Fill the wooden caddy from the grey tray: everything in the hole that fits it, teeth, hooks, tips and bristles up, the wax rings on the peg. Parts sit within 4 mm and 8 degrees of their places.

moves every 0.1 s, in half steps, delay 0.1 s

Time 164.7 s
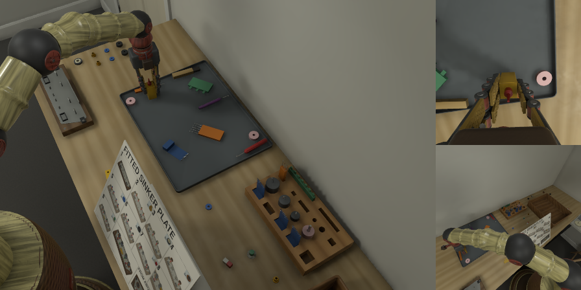C553 R433778522500600501409500460030e391662436

hold
hold
hold
R501486494
R504474489
R518458473500498500500
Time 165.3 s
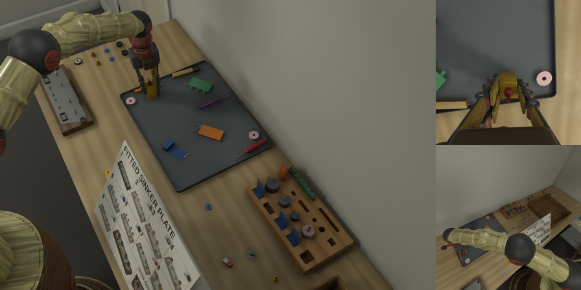C553 R434778522500600501409500460029e391661435

R532448453
R550444433500498500500
R559446420
R564450413
R566454413498498500500
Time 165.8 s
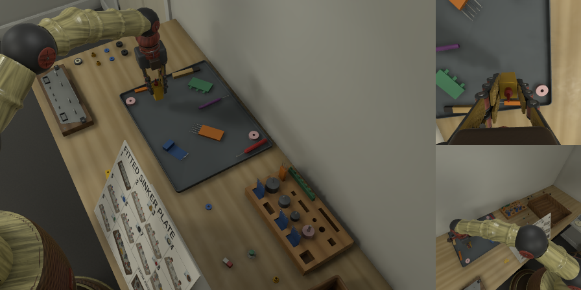C553 R443766509500600502409501458029e394650426

R566456413
R566456413498498499500
R565456411498498499500
R567458410
R567460410500498500500
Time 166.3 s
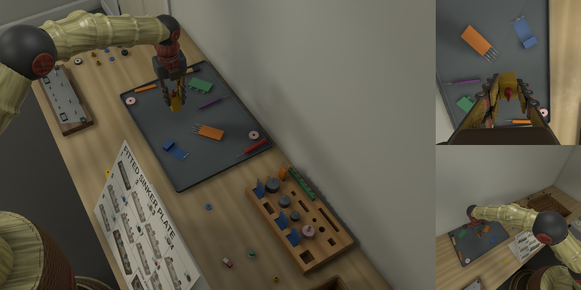C553 R461756487500600501410501457029e400640412

R567462410
R567462410
R567464410498498499500
R567464408
R567466408498498500500
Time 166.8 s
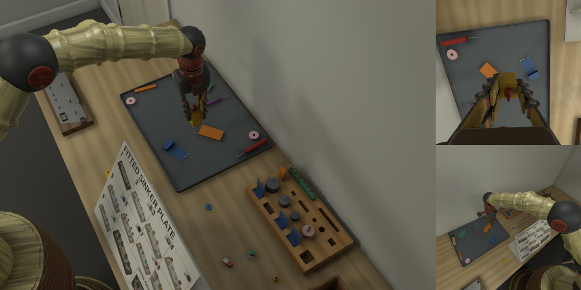C553 R479747465500600501410501456029e406635399

R569466410
R569468410500498500500
R569470408500498498500
R569472408
R569474408
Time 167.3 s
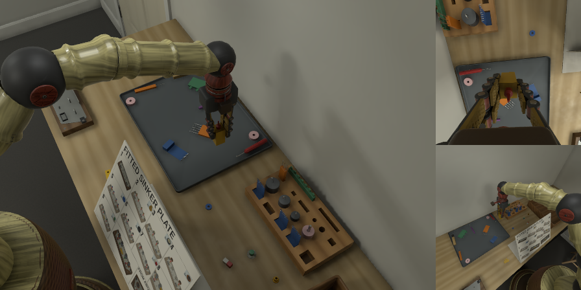C553 R497740442500600501411501454029e413633388

R569476408498498500500
R569478408
R569480408500498498500
R570482406500498498500
R568486406
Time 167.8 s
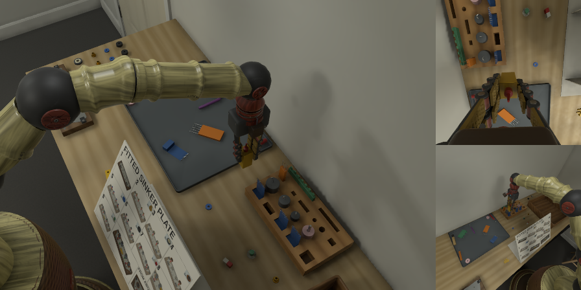C553 R516734419500600501412500453029e422636378

R570488406
R571494407500498498500
R570500406
R568506406
R569514408500498500500
